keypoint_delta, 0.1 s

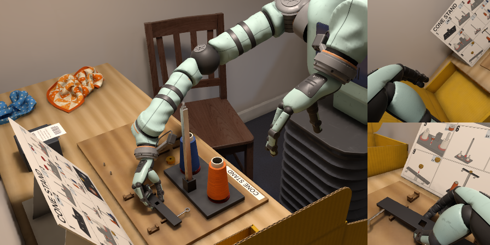R -117 716 738, 43 81 -41, -68 0 -73, 10, tips 13 24 104, 13 55 105, 6 37 53. L 161 388 537, 0 100 0, 89 0 46, 81, tips 13 10 103, 18 -89 104, 3 -90 105. Base. Camera 747, -3 54 84, 100 6 0

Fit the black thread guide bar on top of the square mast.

R500486500493500493506500508t502515495i502485495m500500500 B500500500
